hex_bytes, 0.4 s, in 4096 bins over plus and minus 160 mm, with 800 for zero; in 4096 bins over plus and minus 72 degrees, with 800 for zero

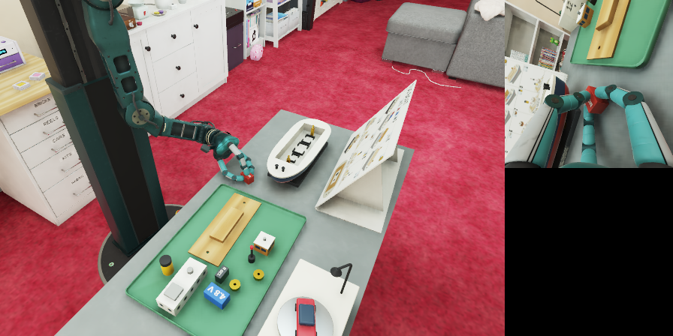R -15 708 788, 60 37 -71, -19 93 32, 16, tips 0 -6 151, 17 10 151, -19 11 152. Base. Camera 1516, 1 66 75, 100 -1 0

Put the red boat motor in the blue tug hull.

800800800800800800E6E8007BF81A88B852841778843836800800800
